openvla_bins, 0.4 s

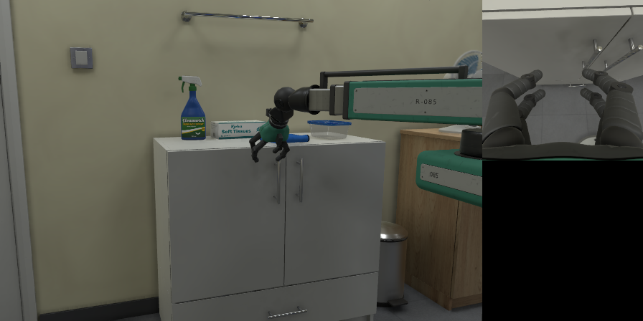R 86 -21 1398, -20 65 73, 95 -5 30, 61, tips 18 -39 146, 18 39 147, -18 38 147, -18 -39 146. Camera 1048, 0 -99 -16

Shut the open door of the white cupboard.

done
